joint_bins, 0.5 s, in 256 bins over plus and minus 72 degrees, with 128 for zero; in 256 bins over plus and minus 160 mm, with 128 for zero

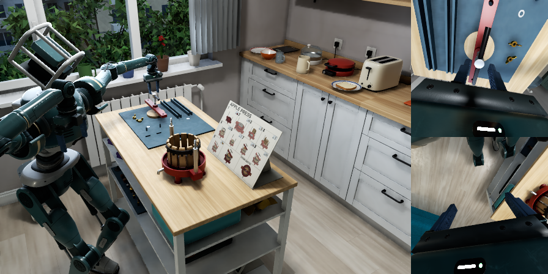R joints 126 48 -82 131 -48 99 -92, 249 -151 360, -1 0 -100, -1 100 0, 110. L joints 88 112 -87 49 -89 91 -103, 69 799 177, 0 -1 -100, -64 -77 0, 41. Torso joints 380. Base. Camera 1099 -1024 1000, -30 82 -49, 94 34 -1

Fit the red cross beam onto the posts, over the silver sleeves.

128 128 128 128 128 128 128 255 132 128 114 128 133 119 127 95 128 128 128 128
